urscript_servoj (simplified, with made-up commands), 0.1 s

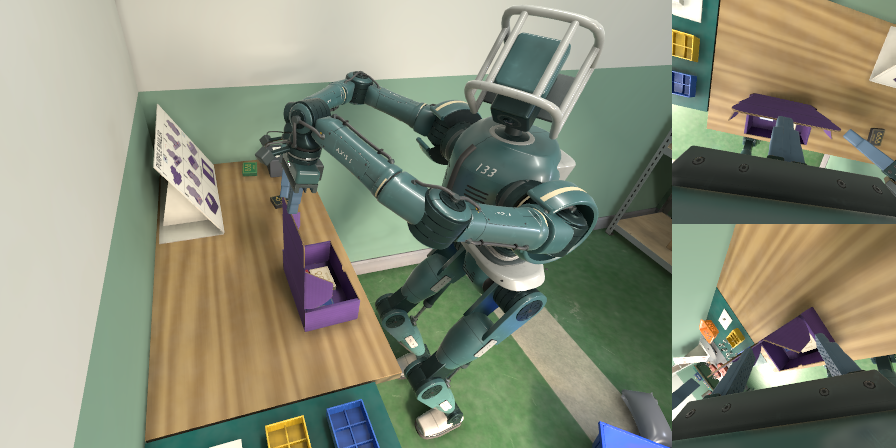R joints 103 52 -98 96 -67 59 -116, 531 -159 228, 24 53 -81, -33 -74 -58, 84. L joints 106 6 -81 61 90 -102 58, 554 15 313, 17 1 -99, 5 -100 0, 0. Torso joints 363. Base. Camera 686 692 832, -25 -73 -63, -96 28 6
right: servoj([1.8052, 0.9108, -1.7033, 1.6825, -1.1730, 1.0341, -2.0250])
right: rq_move(59)
left: servoj([1.8507, 0.1077, -1.4079, 1.0627, 1.5751, -1.7824, 1.0083])
left: rq_move(255)
set_torso([0.363])
set_base([0.000, 0.000, 0.0000])

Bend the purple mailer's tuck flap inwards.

left: servoj([1.8469, 0.1122, -1.4079, 1.0687, 1.5710, -1.7776, 1.0101])
